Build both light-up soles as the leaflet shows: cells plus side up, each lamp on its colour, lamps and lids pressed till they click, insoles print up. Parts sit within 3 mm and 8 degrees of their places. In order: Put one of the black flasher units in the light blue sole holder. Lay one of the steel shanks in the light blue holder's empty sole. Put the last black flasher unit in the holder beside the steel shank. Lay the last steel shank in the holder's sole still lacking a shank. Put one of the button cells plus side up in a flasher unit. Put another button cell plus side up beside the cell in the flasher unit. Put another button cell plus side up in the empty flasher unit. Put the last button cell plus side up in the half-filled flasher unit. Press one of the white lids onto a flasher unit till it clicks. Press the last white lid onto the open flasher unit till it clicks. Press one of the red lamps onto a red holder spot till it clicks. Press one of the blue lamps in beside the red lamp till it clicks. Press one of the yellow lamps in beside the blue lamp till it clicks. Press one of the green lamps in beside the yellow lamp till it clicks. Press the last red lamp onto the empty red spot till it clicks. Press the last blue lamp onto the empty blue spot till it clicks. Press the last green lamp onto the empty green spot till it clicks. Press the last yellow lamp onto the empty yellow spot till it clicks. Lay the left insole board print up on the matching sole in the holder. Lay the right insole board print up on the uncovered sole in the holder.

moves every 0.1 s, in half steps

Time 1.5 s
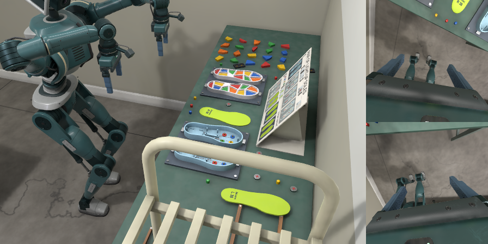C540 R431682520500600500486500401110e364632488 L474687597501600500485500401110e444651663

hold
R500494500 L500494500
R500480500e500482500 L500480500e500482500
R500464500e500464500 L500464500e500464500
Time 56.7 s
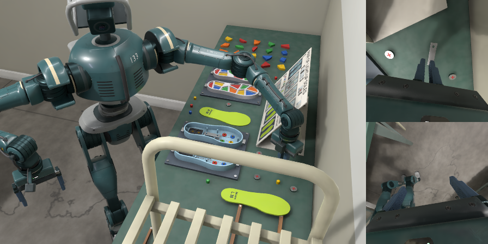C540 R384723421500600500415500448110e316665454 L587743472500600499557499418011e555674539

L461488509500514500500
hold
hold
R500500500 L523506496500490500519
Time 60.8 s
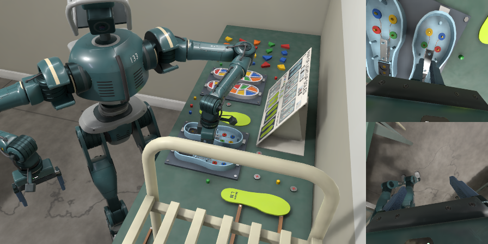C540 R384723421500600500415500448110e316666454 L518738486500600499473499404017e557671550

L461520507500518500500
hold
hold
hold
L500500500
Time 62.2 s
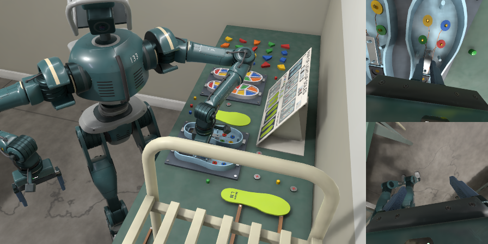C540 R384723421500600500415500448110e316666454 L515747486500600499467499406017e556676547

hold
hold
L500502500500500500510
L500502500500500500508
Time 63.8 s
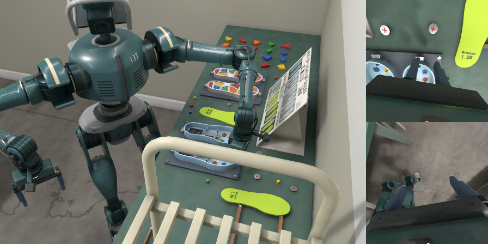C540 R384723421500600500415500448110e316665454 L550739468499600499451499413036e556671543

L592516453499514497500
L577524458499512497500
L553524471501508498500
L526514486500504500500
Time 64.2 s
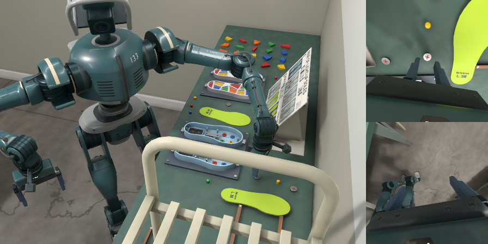C540 R384723421500600500415500448110e316665454 L564744460500600499445499417036e554674534

hold
hold
hold
L498518499
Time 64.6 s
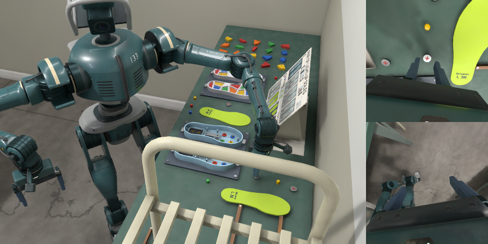C540 R384723421500600500415500448110e316665454 L564744460500600499445499417036e554674534

L498534499501500498500
L500538500
L500530500
L500516500
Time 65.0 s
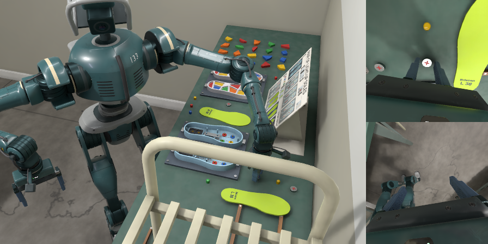C540 R384723421500600500415500448110e316665454 L564751460500600499445499417036e553677533

L499506502
hold
L500500500500500500481
hold
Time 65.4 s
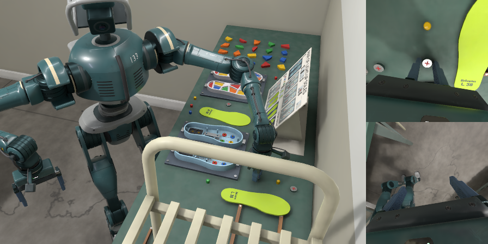C540 R384723421500600500415500448110e316665454 L564751460500600499445499417026e553677533

hold
hold
hold
hold
L492470504
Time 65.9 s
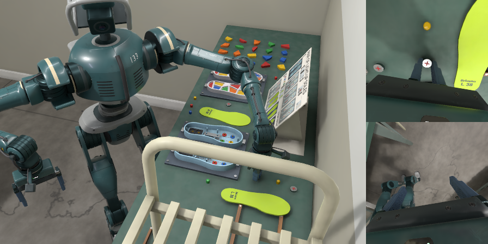C540 R384723421500600500415500448110e316665454 L564751460500600499445499417022e553677533

L479440510
L451436523e514466533
L426452535
L411472544
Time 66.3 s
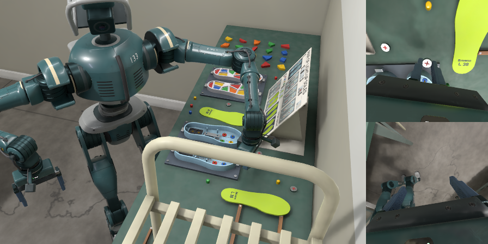C540 R384723421500600500415500448110e316665454 L552739466501600499444499417022e555672539

L404486546
L402494547
L402494547
L402494547e502492511
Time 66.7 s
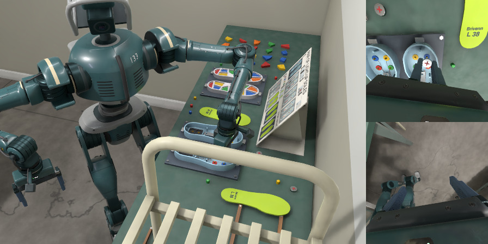C540 R384723421500600500415500448110e316665454 L532737476501600499445499417022e557671546

L403494545
L403494545
L403494545
L403494545
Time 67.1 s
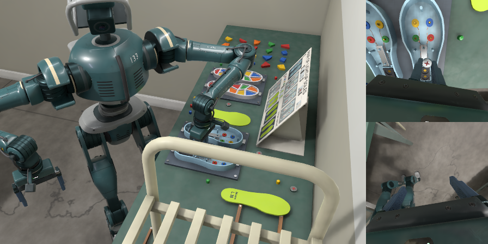C540 R384723421500600500415500448110e316666454 L511736485501600499445499417022e556671545

L404498546
L417512540
L438524530
L464520517
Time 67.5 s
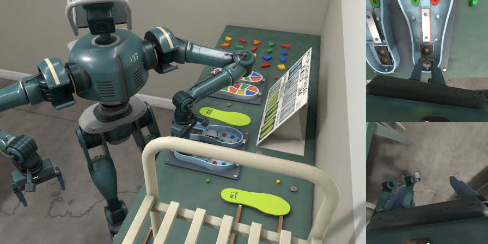C540 R384723421500600500415500448110e316666454 L495739493500600499445500417022e555674539

hold
hold
hold
hold
L500520500e500506500
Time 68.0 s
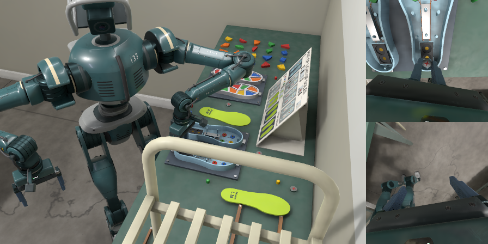C540 R384723421500600500415500448110e316666454 L495739493500600499445499417022e555675538

L499538502e500512500
L499538502
L500526500
L500512500
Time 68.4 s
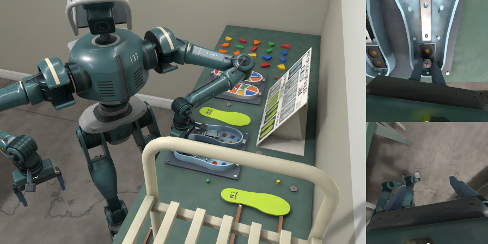C540 R384723421500600500415500448110e316665454 L495746493500600499445499417022e554678537

hold
hold
L502502501500502500510
L500502500500502500509
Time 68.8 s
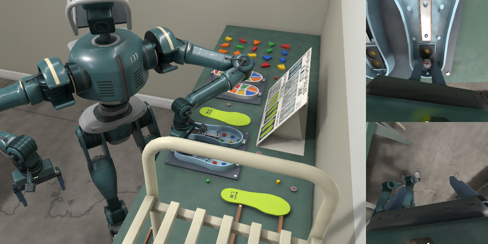C540 R384723421500600500415500448110e316665454 L494746493500600499444499417023e554678538

L500502500500500500500
hold
L503486499
L505460498
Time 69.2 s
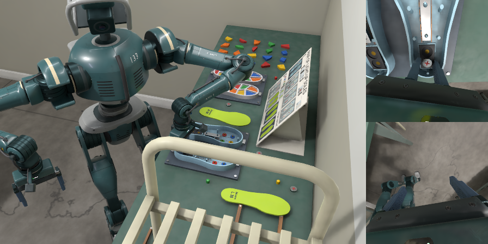C540 R384723421500600500415500448110e316665454 L495745493500600499444499417031e554678538

L524448486497500497500
L558458470496500494500
L586476457495500492505
L598494453495500492500
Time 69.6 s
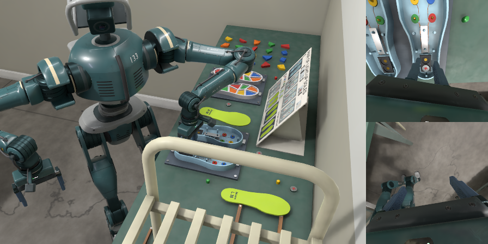C540 R384723421500600500415500448110e316665454 L506737488504600496444499417035e556672543

L599502451495500492500e504486523
L599504451493500491500
L599504451493500489500
L598506453493500489500
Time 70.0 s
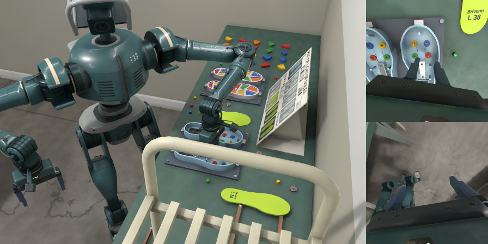C540 R384723421500600500415500448110e316665454 L527738478510599492444499417036e557670547

L598506453493500491500
L598504453493500491500
L599504451495500492500e498496487
L597504450495500492500e498496482
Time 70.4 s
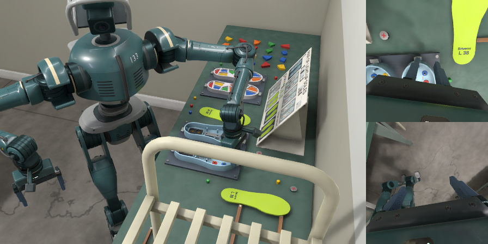C540 R384723421500600500415500448110e316665454 L548739468516598488444499417036e557670546

L599504451493500489500e496498475
L596504452493500489500
L597502450493500491500
L597504450493500491500
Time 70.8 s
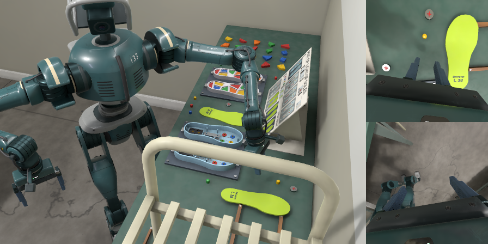C540 R384723421500600500415500448110e316666454 L569739457522596484444499417036e556671540

L597504450493500491500
L596504452493500489500
L589510454493500489500
L576520460495500492500
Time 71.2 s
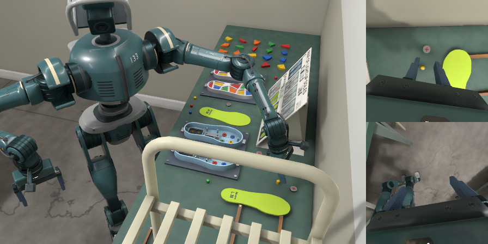C540 R384723421500600500415500448110e316666454 L589740448529594479444499417036e552674530

L553520472496500494500
L524510487
L504502495
hold
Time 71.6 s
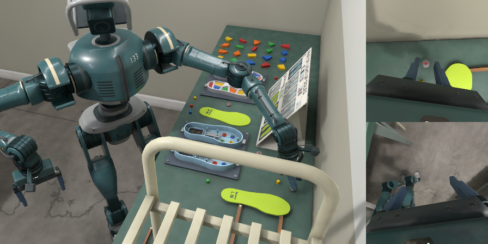C540 R384723421500600500415500448110e316666454 L596743444531592478444499417036e550677524

hold
hold
L500518500
L498534499e494510493
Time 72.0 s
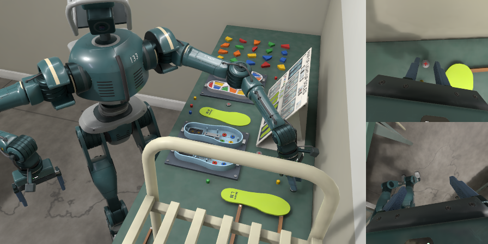C540 R384723421500600500415500448110e316666454 L596745444531592478444499417036e549678523

L498540499e493512491
L500530500
L499518502
hold
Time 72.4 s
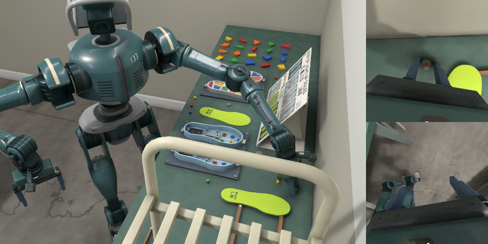C540 R384723421500600500415500448110e316666454 L596751444531592478444499417036e548680522

hold
L500500500500498500481
hold
L500500500500500500500
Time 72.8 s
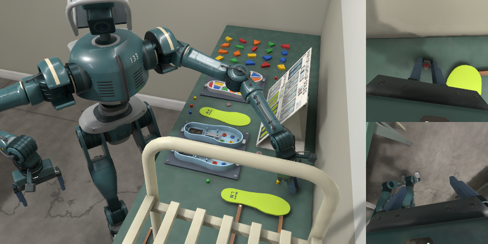C540 R384723421500600500415500448110e316666454 L596751444531592478445499417023e548680522

hold
hold
hold
L487470506500496500500
L469446514500492500500
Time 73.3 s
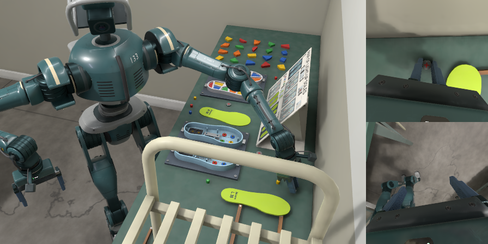C540 R384723420500600500415500448110e316666454 L595749444531592478445499416022e549679523

L442446530500488500500
L418468543500486500500
L406482548502484501500
L401490549501484503500e514482543
